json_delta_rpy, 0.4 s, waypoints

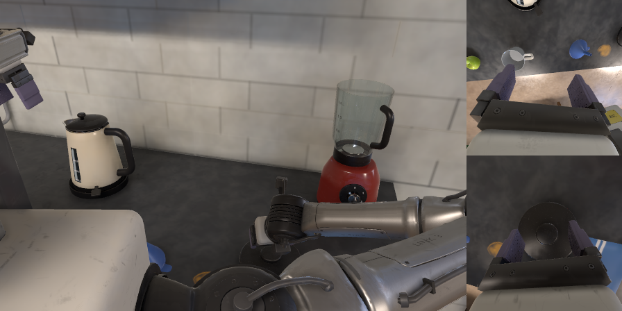R 455 -317 987, 59 7 -81, 12 -99 0, 78. L 567 238 1278, 13 -18 -98, -46 -88 10, 94. Base. Camera -153 -225 1550, 87 0 -50, 0 -100 0

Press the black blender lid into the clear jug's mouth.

{"right": {"position": {"x": 7.1, "y": 0.2, "z": -16.2}}, "left": {"position": {"x": 0.0, "y": 0.1, "z": 0.0}}, "base": {"forward": -0.2, "left": 0.0, "turn_left": 0.0}}
